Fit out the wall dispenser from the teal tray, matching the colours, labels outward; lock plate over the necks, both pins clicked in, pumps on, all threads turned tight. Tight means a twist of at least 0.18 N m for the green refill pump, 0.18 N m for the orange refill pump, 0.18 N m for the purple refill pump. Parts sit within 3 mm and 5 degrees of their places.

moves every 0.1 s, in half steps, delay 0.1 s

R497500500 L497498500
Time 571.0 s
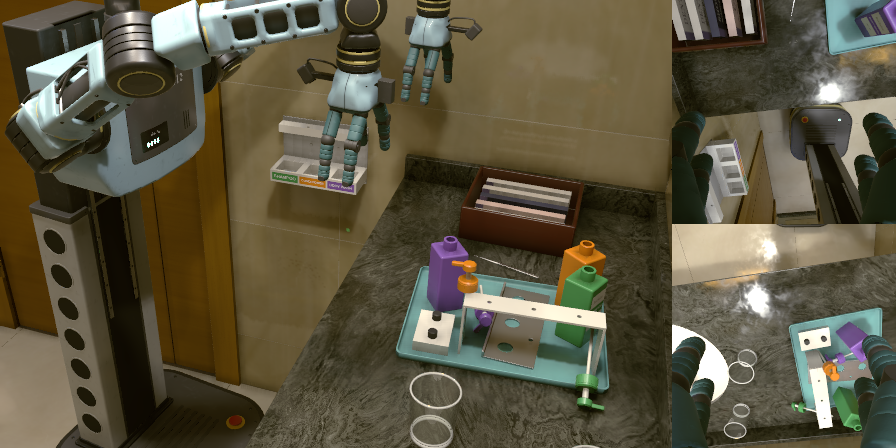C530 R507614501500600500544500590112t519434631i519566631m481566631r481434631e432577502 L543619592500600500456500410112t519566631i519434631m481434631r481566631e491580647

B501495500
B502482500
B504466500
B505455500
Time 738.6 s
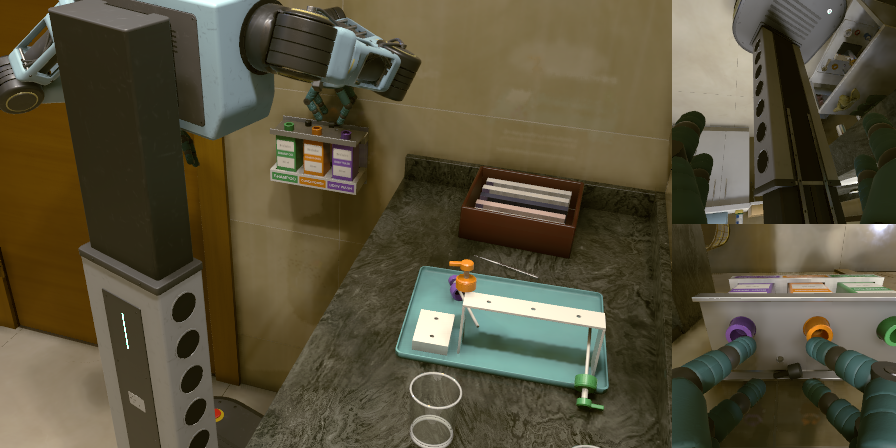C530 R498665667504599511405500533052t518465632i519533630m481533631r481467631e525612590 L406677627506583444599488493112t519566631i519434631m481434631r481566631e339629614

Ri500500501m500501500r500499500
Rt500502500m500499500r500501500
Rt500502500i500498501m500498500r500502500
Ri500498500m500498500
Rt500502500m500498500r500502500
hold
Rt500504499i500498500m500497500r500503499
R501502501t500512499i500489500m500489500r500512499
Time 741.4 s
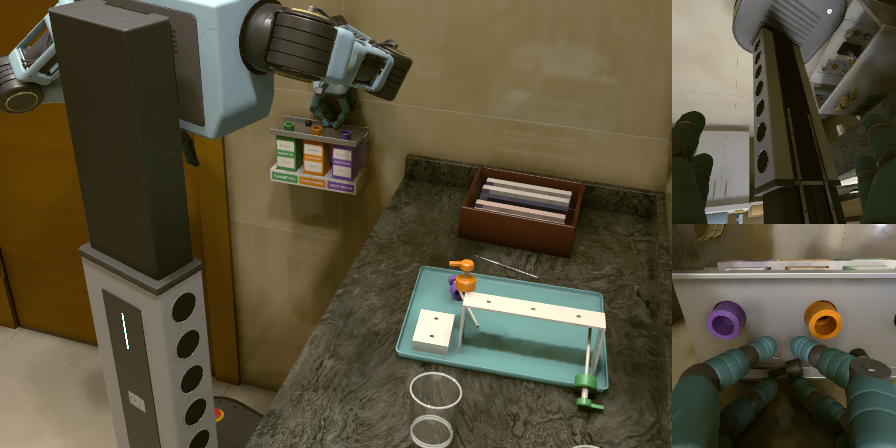C530 R499670672504599514405500533010t518487631i519513631m481512631r481487631e521612592 L406677627506583444599488493112t519566631i519434631m481434631r481566631e339629614

R500498497
Rm500502501
hold
Rm500502501
Rm500502501
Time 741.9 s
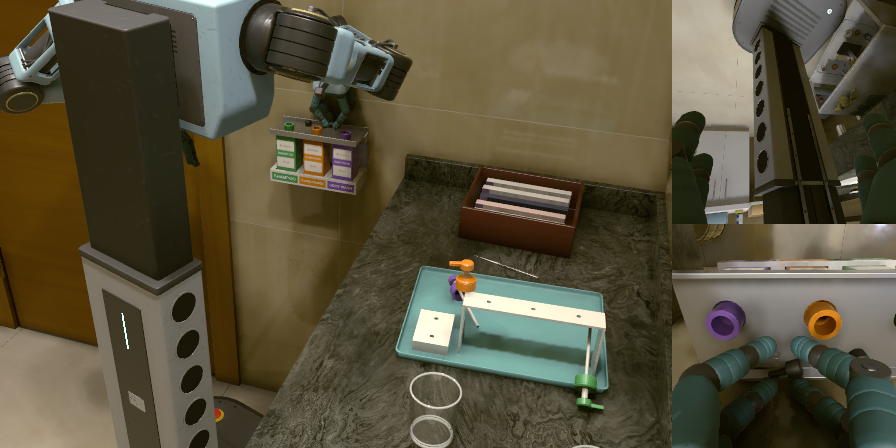C530 R499670672504599513405500533010t518487631i519513631m481513631r481487631e521612592 L406677627506583444599488493112t519566631i519434631m481434631r481566631e339629614

hold
hold
hold
hold
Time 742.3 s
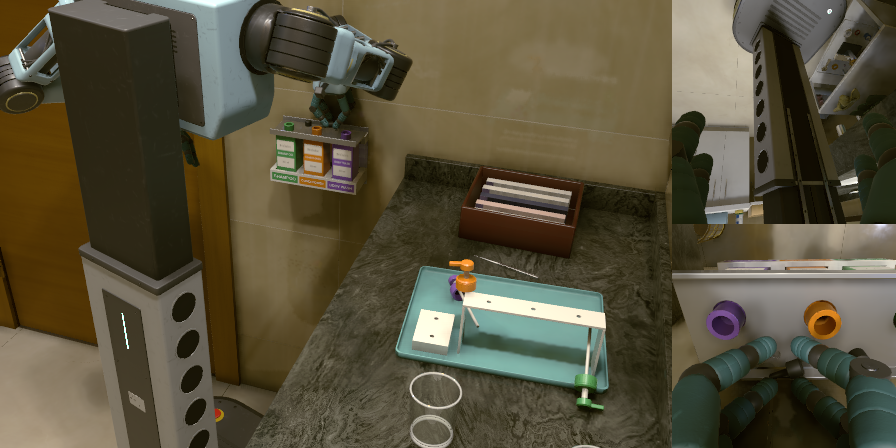C530 R499670672504599513405500533010t518487631i519513631m481513631r481487631e521612592 L406677627506583444599488493112t519566631i519434631m481434631r481566631e339629614

hold
R502498496m500501500
R504498496
R509498495
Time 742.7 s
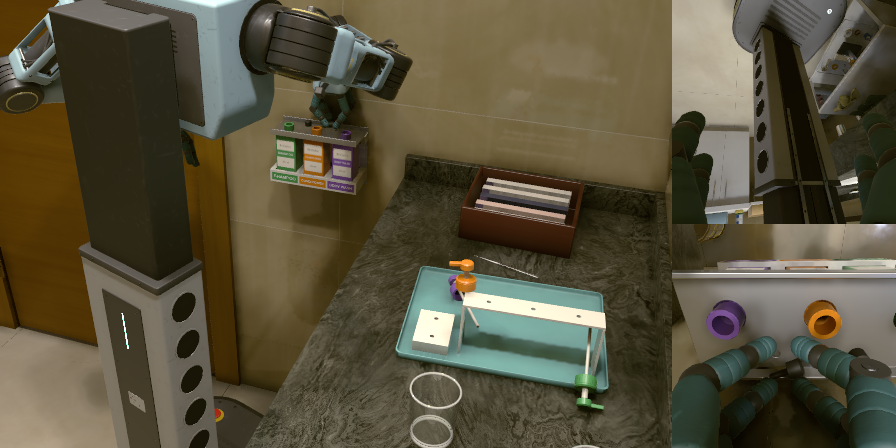C530 R499670672504599513405500533010t518487631i519513631m481514631r481487631e521612592 L406677627506583444599488493112t519566631i519434631m481434631r481566631e339629614

R507500496
R504502496m500499500
R500502494
R500502492
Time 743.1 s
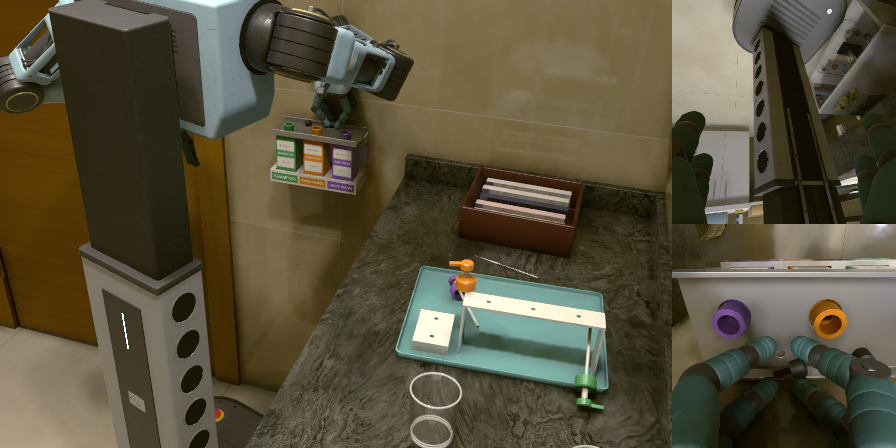C530 R500670672504599513405500533010t518487631i519513631m481514631r481487631e522612592 L406677627506583444599488493112t519566631i519434631m481434631r481566631e339629614

R500502489
R502502487
R502502485
R502502485m500499500
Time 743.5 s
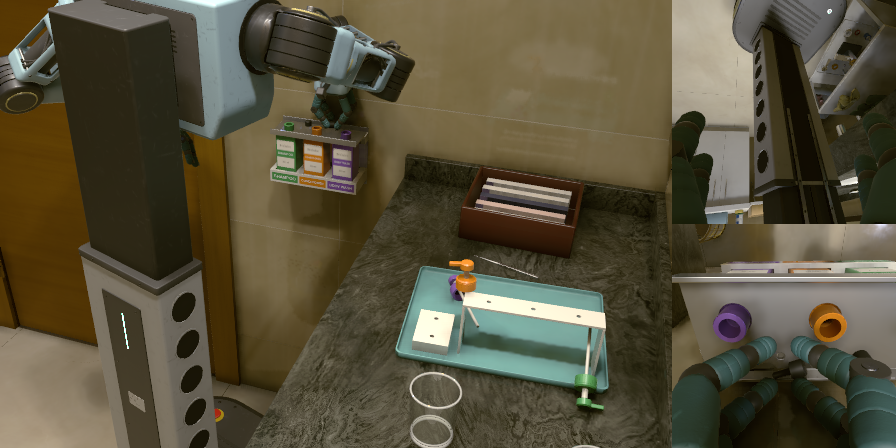C530 R500670671504599514405499533010t518487631i519513631m481513631r481487631e523613591 L406677627506583444599488493112t519566631i519434631m481434631r481566631e339629614

R502502485
R502502485
R502502485
R502502485
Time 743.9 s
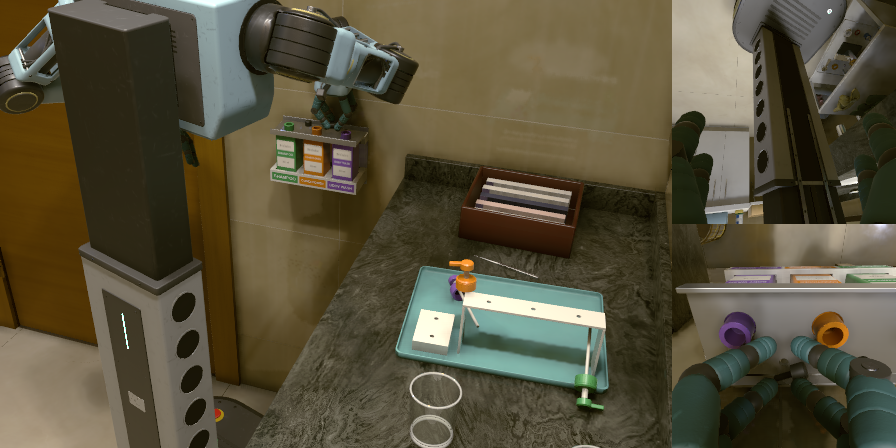C530 R500670669504599514405499533010t518487631i519513631m481513631r481487631e524613589 L406677627506583444599488493112t519566631i519434631m481434631r481566631e339629614

R502502487
R500502489
hold
hold
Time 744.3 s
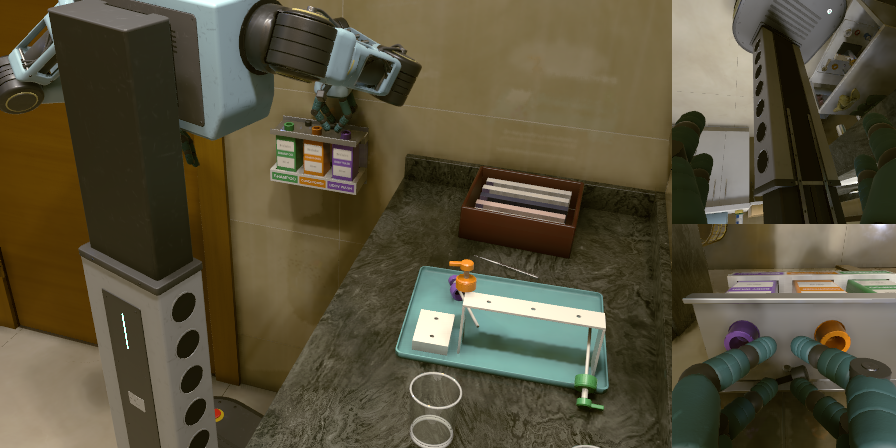C530 R500670667504599514405499533010t518487631i519513631m481512631r481487631e525614588 L406677627506583444599488493112t519566631i519434631m481434631r481566631e339629614

Rm500501500
hold
hold
R502502496
R502502493
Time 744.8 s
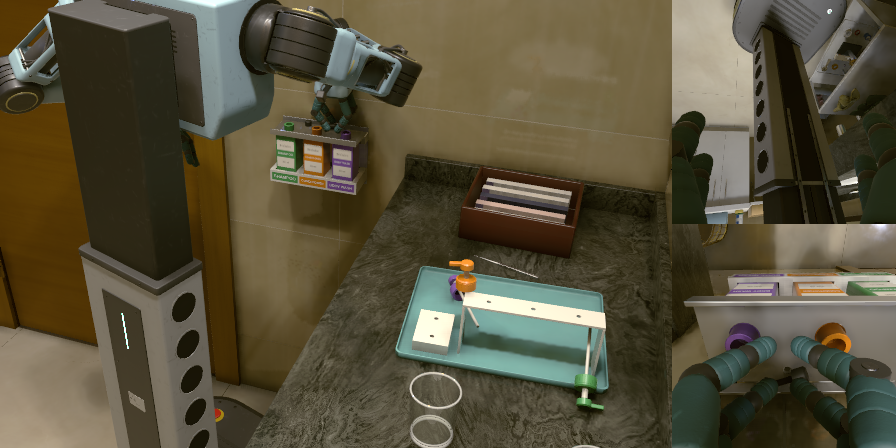C530 R500671667504599513406499533010t518487631i519513631m481512631r481487631e526614588 L406677627506583444599488493112t519566631i519434631m481434631r481566631e339629614

R502502490
R502504487
Rm500502501
hold
